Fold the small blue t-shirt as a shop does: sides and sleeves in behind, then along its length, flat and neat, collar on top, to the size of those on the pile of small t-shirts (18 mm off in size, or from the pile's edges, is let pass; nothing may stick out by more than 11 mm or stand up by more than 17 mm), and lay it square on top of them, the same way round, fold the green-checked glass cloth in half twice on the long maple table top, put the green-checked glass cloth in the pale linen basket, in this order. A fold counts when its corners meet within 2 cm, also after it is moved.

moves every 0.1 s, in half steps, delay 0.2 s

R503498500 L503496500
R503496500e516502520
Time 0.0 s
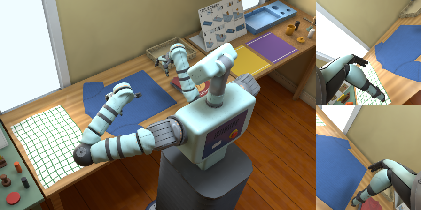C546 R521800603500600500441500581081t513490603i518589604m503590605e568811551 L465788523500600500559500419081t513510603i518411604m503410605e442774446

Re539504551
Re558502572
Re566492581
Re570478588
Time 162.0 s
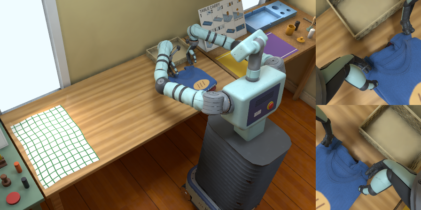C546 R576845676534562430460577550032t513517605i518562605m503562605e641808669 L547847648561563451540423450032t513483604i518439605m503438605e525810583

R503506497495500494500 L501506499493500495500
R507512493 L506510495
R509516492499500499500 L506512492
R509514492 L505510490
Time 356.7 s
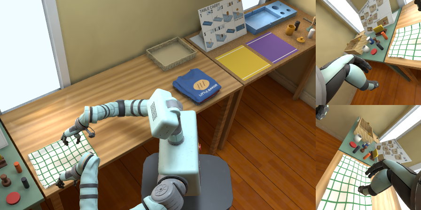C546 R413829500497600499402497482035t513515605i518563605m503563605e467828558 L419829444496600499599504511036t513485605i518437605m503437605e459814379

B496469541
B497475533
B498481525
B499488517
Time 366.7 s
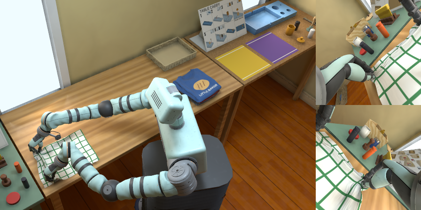C546 R365860509495600497417494444000t512531605i517542605m503541606e451828555 L390860471495600496585506553000t514464605i517453605m504458607e467819433

R510480505498500504500 L511480503497500503500
R510484505498500504500 L511484503497500503500
R508486503 L508488503
R506492500
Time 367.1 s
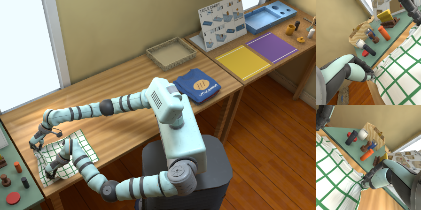C546 R366856509492600495417490445000t512531605i517542605m503541606e452829559 L391856472492600495584510553000t514464605i517453605m504458607e467819432

hold
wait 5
R501498499
hold
hold
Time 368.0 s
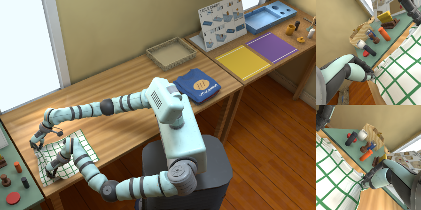C546 R367856510492599494417490445000t512531605i517542605m503541606e452829560 L392856473492599494584510553000t514464605i517453605m504458607e467819432

R502500496 L503500497
R500504494 L500506497
R497508494501500499500 L499510496501500499500
R496512496502500496500 L497512494503500497500
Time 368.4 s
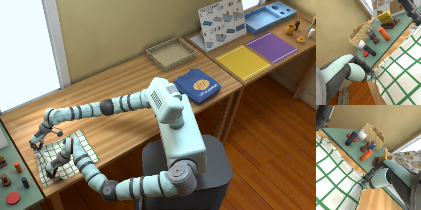C546 R366856510492599494417490445000t512531605i517543605m503541606e452829559 L392856472492599494584510553000t514464605i517453605m504458607e467819432

R496512493502500496500 L497514494504500496500
R497512494503500497500 L499512496
R499514496503500497500 L500512497503500497500
R499514496503500497500 L502514496502500496500
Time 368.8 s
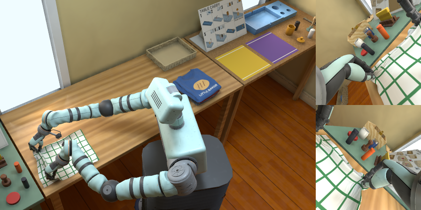C546 R365859509494600495417493445000t512531605i517543605m503541606e451828556 L391859472494600496585507553000t514464605i517453605m504458607e467819432

R499512496503500497500 L502516496502500496500
R500512497503500497500 L500514497503500497500
R503510497503500497500 L500510497503500497500
R503506497 L503508497
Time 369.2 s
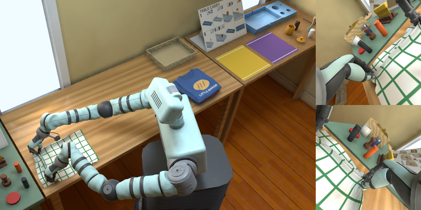C546 R364863508497600497417496444000t512531605i517543605m503541606e450827554 L390863471497600497585504553000t514464605i517453605m504458607e467820433

R503502497
hold
R503498500
hold
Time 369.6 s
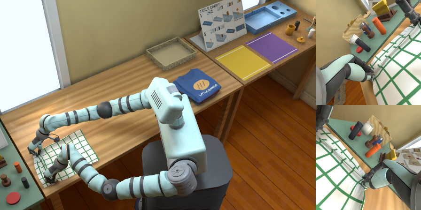C546 R364865508498600499417497444000t512531605i517543605m503541606e450827552 L390865471498600498585503553000t514464605i517453605m504458607e467820434

hold
L500500497t500487494i500507497m500506496
L497500494t499500498i500498499m499496498
L495500494t499515500i501487500m499485500
L493498493t499521500i500483500m500478499
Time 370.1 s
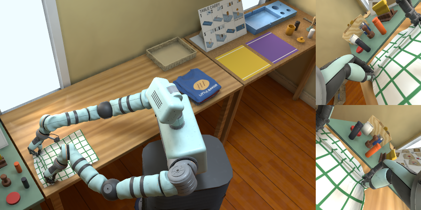C546 R364865508498600499417497444000t512531605i517543605m503541606e450827552 L389865471498600498585503553000t514464605i517453605m504458607e467820434

L495496494t499522500i500484500
L496494493t499516499i500492500m500488499
L496494493t499511499m500495500
L496494493t500504500m500499500
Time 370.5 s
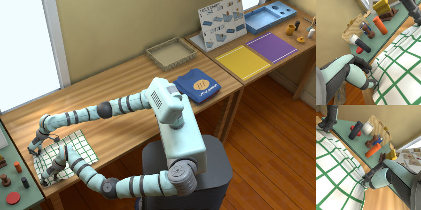C546 R364866508498600499417498444000t512531605i517543605m503541606e450827552 L388866470498600498585502553034t513484605i518436605m504437605e467819435

L496494496t500499500
L499494496t500497501
L499492496t500497500
L499492496
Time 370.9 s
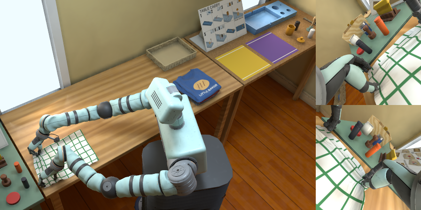C546 R364865508498600499417498444000t512531605i517543606m503541606e450827552 L386865469498600498585502553042t512489604i518435605m503435605e467818435

Lt500499500
L503494497
hold
hold
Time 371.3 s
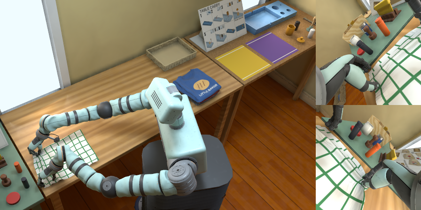C546 R364866508498600499417498444000t512531605i517543606m503541606e450827552 L385864468498600499585502553040t513487604i518435605m503435605e466817436

hold
L503500500501500499500
L504502502
L504502502
L504502502500498500500
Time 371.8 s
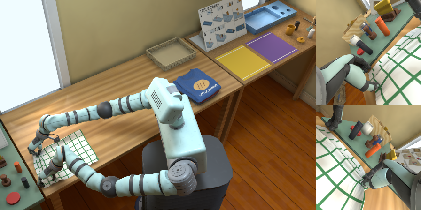C546 R364865508498600499417498444000t512531605i517543606m503541606e450827552 L385865469499600499585502553039t513487604i518435605m503435605e466817436

L504502502501498499500
L504502502
L506504503501498499500
hold
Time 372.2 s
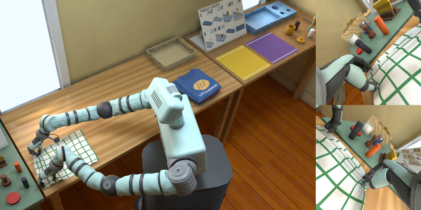C546 R364865508498600499417497444000t512531605i517543606m503541606e450827552 L385866469499600499584501554039t512487604i518435605m503435605e467817437

L506504500
Lt502501500
Lt502502500
hold
Lt502503501
hold
Lt502499501i500503500m500502500
L506504500t501496500i500505500m500505500
L507504502
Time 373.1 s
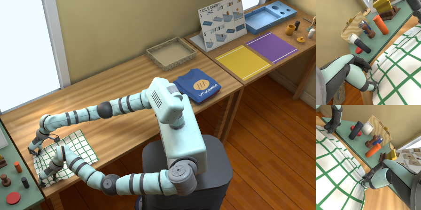C546 R364865508498600499417497444000t512531605i517543606m503541606e450826552 L386866470500600500584500554038t512485604i518435605m503435605e467817438

L508504503t501496500i500505500m500505500
L510504502i500505500m500505500
L508502500t502497500i500505500m500505500
L508502500t502498500i500505500m500505500
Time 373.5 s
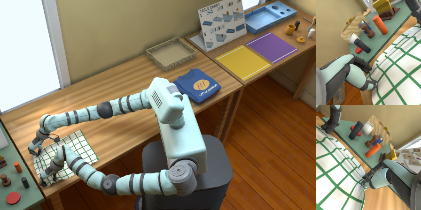C546 R364865508498600499417497444000t512531605i517543606m503541606e450826552 L386866470500600500584500554029t511481604i518439605m503440605e467817438

L510504502t501497501i500505500m500505500
L508502503i500505500m500505500
L508502503t501498501i500505500m500505500
L510504502t501497500i500505500m500505500
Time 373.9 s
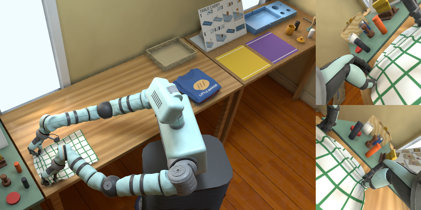C546 R364865508498600499417497444000t512531605i517543606m503541606e450826552 L387866471500600500584500554019t512477604i518445605m504446605e467818437

L510504502t501496500i500505500m500505500
L510504502i500506500m500505500
L508504503t501497501i500506500m500506500
L508504503t501497500i500507499m500506499
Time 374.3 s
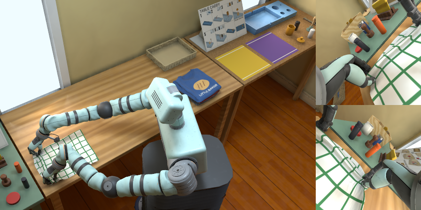C546 R364865508498600499417497444000t512531605i517543606m503541606e450826552 L389866471500600500584500554009t512472604i518450606m503451606e467819436

L511504503t501495500i500508498m500503499
Lt500499500i500508498m500501499
Lt500496499i499504499m500503499
Lt500490497i499508497m500505498
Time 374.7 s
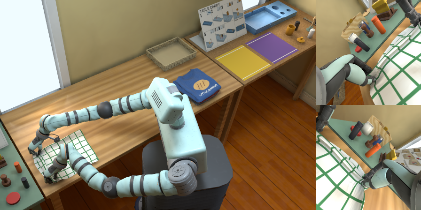C546 R364865508498600499417497444000t512531605i517543606m503541606e450826552 L390866472500600500584500554004t513471605i518455606m503454606e467819436

Lt501485495i498511496m501507497
Lt501484494i499511495m501508497
hold
hold
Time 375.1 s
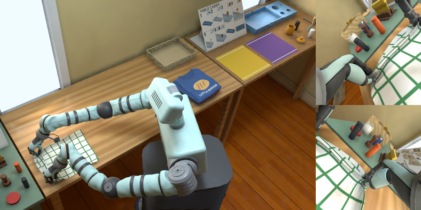C546 R364865508498600499417497444000t512531605i517543605m503541606e450827552 L390866472500600500584500554002t513471605i518457606m503455606e467820436

Li498510496
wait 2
R501496499 L504502499
R503492500 L504498499
R503488500 L504494499e497492500
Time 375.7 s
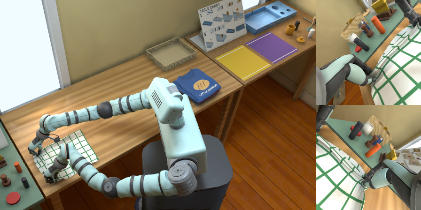C546 R364865508498600499417497444000t512531605i517543605m503541606e450827552 L390866472500600500584500554001t513470605i518457606m504456606e467820436

R503486500 L506488500
R506482500 L506482500
R507482499501500499500 L506480497
R506482500 L506480497
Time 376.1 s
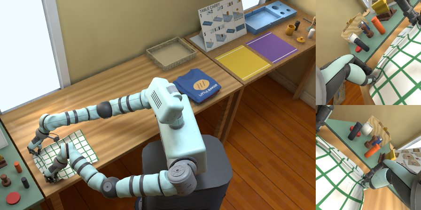C546 R363864508498600499417498444000t512531605i517543605m503541606e450826552 L390865473500600500584500554001t513470605i518458606m504457606e467819436

R507482502 L507482499
R508484503 L507482502500502500500
R508484503 L507482502
R507484505 L507482502
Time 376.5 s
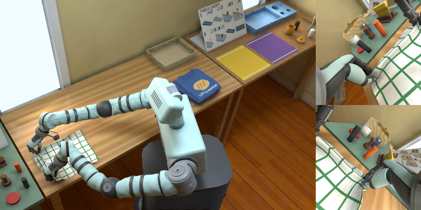C546 R364861508499600499417498444000t512531605i517543605m503541606e450825553 L391862473500600500584500554001t513470605i518458606m504457606e467818435

R508484503 L508482500
R508484503 L510482502500502500500
R508484503 L510484502
R507488502 L508488500
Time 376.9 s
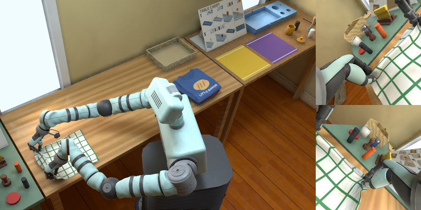C546 R365858509499600499417498444000t512531605i517543605m503541606e450826555 L391858473500600500584500554001t513470605i518458606m504457606e467817434

R507492502 L506492500
L504494499
R503496500
hold
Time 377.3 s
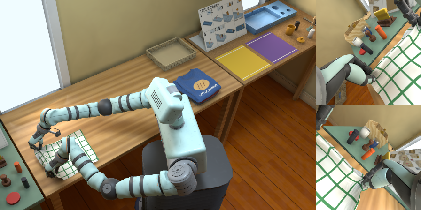C546 R366856510499600499417498444000t512531605i517543605m503541606e450826556 L392856474500600500585500553001t513470605i518458606m504457606e467817434

hold
R507494502499500501500 L506494500500500503500
R510490505497500503500 L507492502498500504500
R512488508495500507500 L511490503497502506500
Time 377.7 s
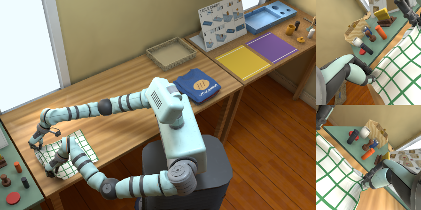C546 R366856510499600499417498444000t512531605i517543605m503541606e450826556 L392856474500600500585500553001t513470605i518458606m504457606e467817434

R515486508495500507500 L513488505495502507500
R515484508495500507500 L513488505495500507500
R515484508495500507500 L513488505495500507500
R517486509494500508500 L514488503494502508500
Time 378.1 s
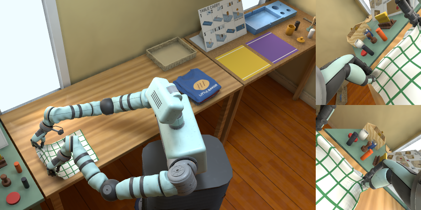C546 R369854511494600496417493444000t512531605i517543605m503541606e452828560 L394854475495600497585506552001t513470605i518458606m504457606e467818433

R515484508494500508500 L513488502495502507500
R512486508497500506500 L510488502497500506500
R510490505498500504500 L507490502497500506500
L506494500
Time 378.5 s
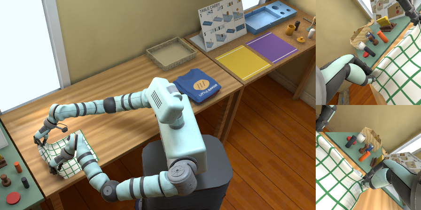C546 R371851513488599492418486445000t512531605i517543605m503541606e455832565 L396852476490599494585512551001t513470605i518457606m504457606e467820432

R504496499
hold
hold
hold
B495497500
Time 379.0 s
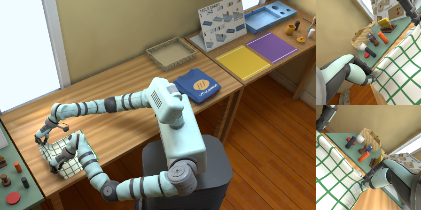C546 R372851514487599491418484445000t512531605i517543605m503541606e456833567 L396852477488599493585514551001t513470605i518457606m504457606e468820432

B483491500
B469485500
B459480501
B455477501
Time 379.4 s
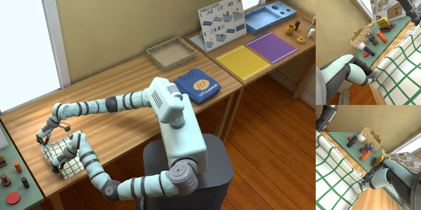C546 R375852516488599492418485445000t512531605i517543605m503541606e459833569 L399853479489599493585513551001t513470605i518457606m504457606e470820434

B456478500
B464482500
B477489500
B491496500
